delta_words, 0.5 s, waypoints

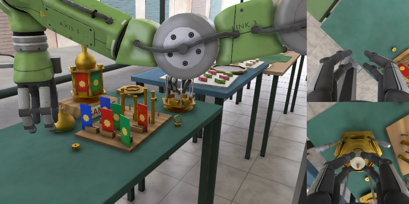R 117 337 1100, 0 100 1, -84 0 -54, 11, tips 19 -13 146, 18 14 146, -18 14 146, -18 -14 146. L -230 220 488, 0 100 1, -22 -1 97, 28, tips 18 22 147, 18 -22 146, -18 -22 146, -18 22 146. Base. Camera 422, 0 34 94, 100 0 0

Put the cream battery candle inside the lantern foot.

R down 4 close 11t499514494i501481492m502482492r502518492 L tipaway 0 open 1t500500500i500500500m500500500r500500500
